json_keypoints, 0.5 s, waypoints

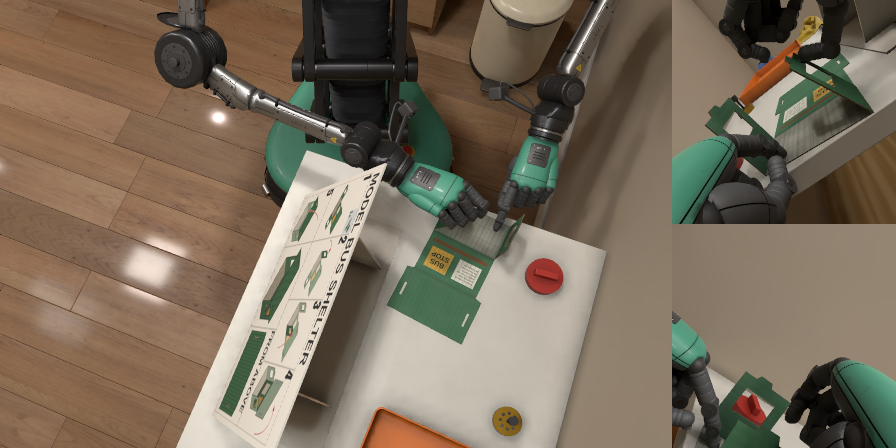R 476 202 71, 33 54 -78, 39 68 63, 14, tips 17 26 106, 17 67 107, 7 44 74, -10 40 66, -21 39 59. L 424 294 -16, 38 -12 -92, -88 27 -40, 0, tips 33 -79 94, 29 -110 122, 5 -40 64, -10 -38 59, -22 -37 55. Base. Camera 820 31 1049, -31 -5 -95, -3 100 -5
{"right": {"points": [437.1, 137.2, 164.1, 469.7, 190.1, 60.0, 482.8, 213.2, 81.5], "thumb": [17.4, 26.5, 106.1], "index": [17.4, 67.4, 107.4], "middle": [6.5, 43.8, 74.5], "ring": [-9.5, 40.4, 66.3], "little": [-21.3, 38.8, 59.5]}, "left": {"points": [378.4, 308.5, 94.2, 414.9, 297.0, -19.9, 432.4, 291.6, -12.0], "thumb": [32.9, -78.5, 94.5], "index": [28.5, -110.0, 121.9], "middle": [5.3, -40.2, 63.8], "ring": [-9.7, -38.0, 58.7], "little": [-22.0, -37.2, 54.9]}, "base": [0.0, 0.0, 0.000]}

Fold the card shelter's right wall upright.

{"right": {"points": [459.7, 179.1, 126.7, 490.3, 227.6, 20.7, 498.8, 242.6, 32.1], "thumb": [18.3, 35.2, 104.1], "index": [19.0, 58.6, 104.7], "middle": [6.6, 43.8, 68.6], "ring": [-9.5, 40.5, 61.4], "little": [-20.4, 39.9, 56.4]}, "left": {"points": [379.5, 308.0, 91.2, 414.2, 297.5, -23.6, 431.9, 292.0, -16.0], "thumb": [32.9, -78.4, 94.5], "index": [28.6, -104.2, 123.4], "middle": [5.3, -40.2, 63.7], "ring": [-9.7, -38.0, 58.5], "little": [-21.5, -36.6, 54.7]}, "base": [0.0, -0.1, 0.000]}
